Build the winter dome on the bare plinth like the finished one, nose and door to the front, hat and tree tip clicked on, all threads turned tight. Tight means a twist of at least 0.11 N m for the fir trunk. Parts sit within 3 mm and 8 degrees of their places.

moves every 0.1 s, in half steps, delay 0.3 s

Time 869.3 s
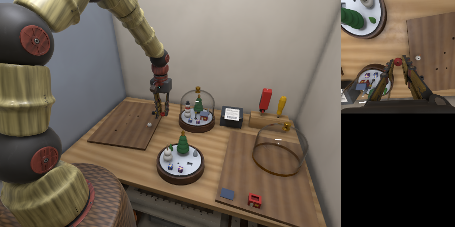C533 R487627451500600501406500535025e452489380

R510474392
R512476391
R512476391
R510480397
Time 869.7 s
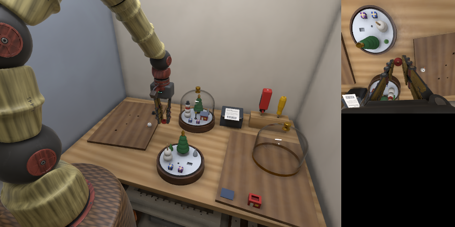C533 R489623428500600501406500535025e450479365

R509488408
R506506440
R503522472
R501520493
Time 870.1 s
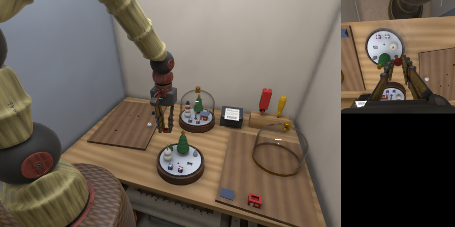C533 R491618403500600501406499535025e446472347

hold
hold
hold
hold
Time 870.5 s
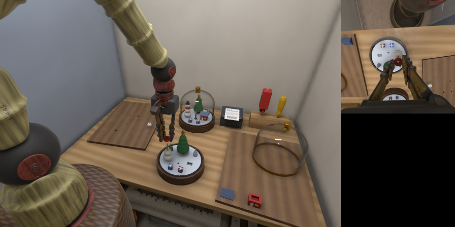C533 R492622398500600500406500535025e447473348

hold
hold
R498496501
R498496501
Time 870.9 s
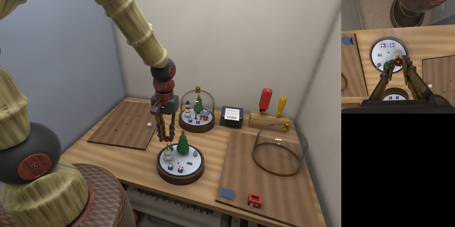C533 R492622397500600500406500535025e447473348

hold
hold
hold
hold
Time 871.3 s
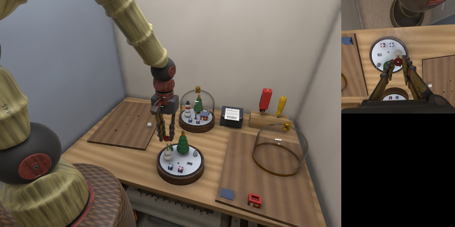C533 R492622398500600500406500535025e447473348

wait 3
R497510499
R497524499
R497528499
R499524498
R499520498
R499520498
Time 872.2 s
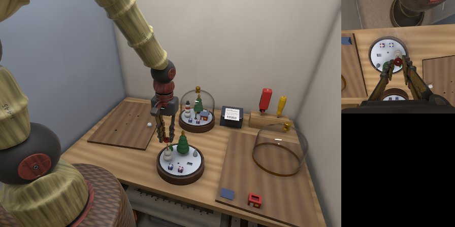C533 R492624398500600500406500535025e448474350

R499524498
R497532497
R497530499
R497522497
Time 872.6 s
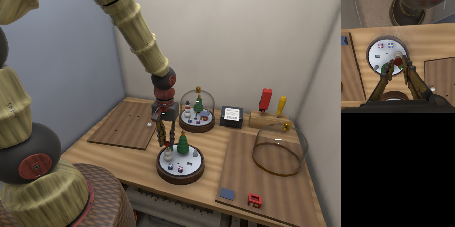C533 R492630398500600500406500535025e452477353

hold
R497500497
hold
hold
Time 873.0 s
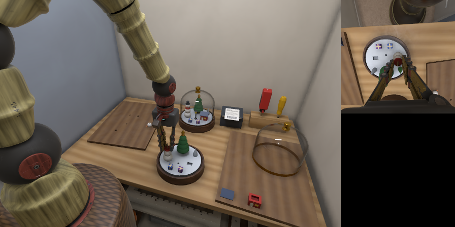C533 R492636398500600500406500535024e454480356

R497498497500500500510
hold
hold
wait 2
R500498500
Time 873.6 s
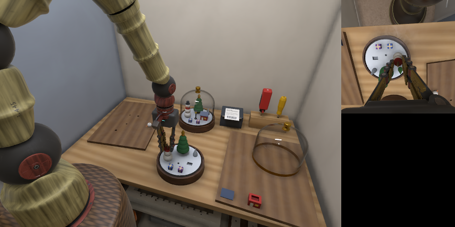C533 R492636398500600500406500535024e454480356

hold
hold
R499496498
hold
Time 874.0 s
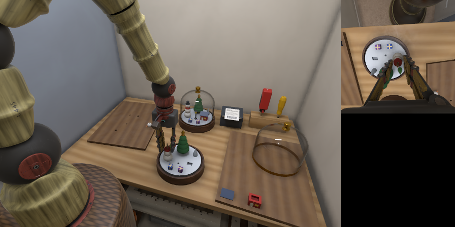C533 R492637398500600500406500535035e454480356

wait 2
R499480498
R496462502
R492440517
R484430538500502500504
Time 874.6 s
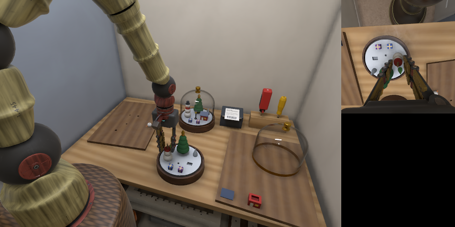C533 R492637398500600500406500535035e454480356

R475442566500510500500
R468466585498518501500
R462490596498524501500
R462502601501528502500
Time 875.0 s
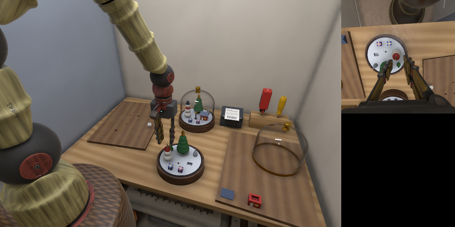C533 R490624404501600500407500536035e447475353

R460512600503528501500
R461516597503524501500
R461520597502522499500
R462522599502524499500
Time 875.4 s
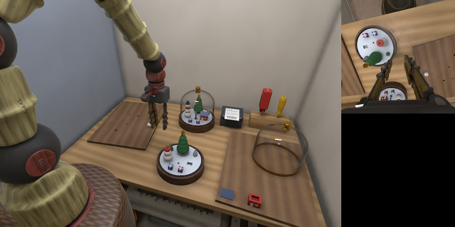C533 R482623425500600499415501552039e446478365

R461526597503524501500
R462532596503526501500
R464542591503526501500
R467552583503524501500
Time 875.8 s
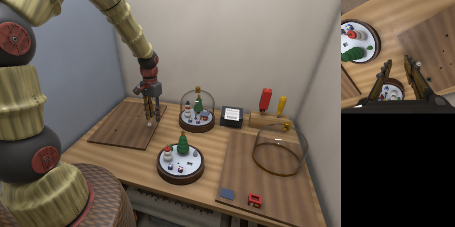C533 R474627446501600499425501567039e445486379

R475566566503514501500
R482574548
R492564521
R498544505
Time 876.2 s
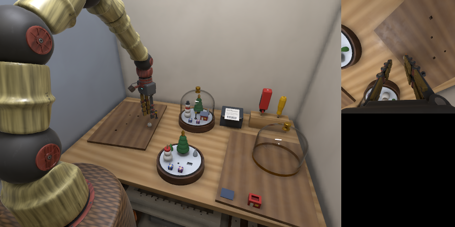C533 R467635463500600499437501578039e444495391

R501520497
hold
hold
hold
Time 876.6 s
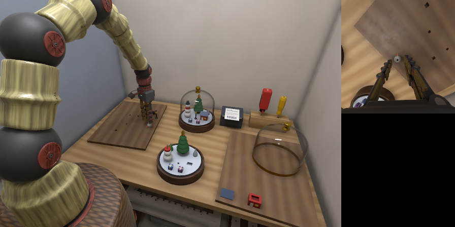C533 R464649470500600499439501579039e444505400

hold
R503498497
hold
hold
hold
